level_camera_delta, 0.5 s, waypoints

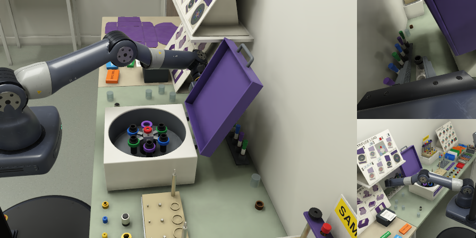R 163 700 964, 27 45 -85, -95 0 -30, 32. Base. Camera 792, 3 61 79, 100 -6 0

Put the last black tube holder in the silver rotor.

R505513475500500501500 B500500500
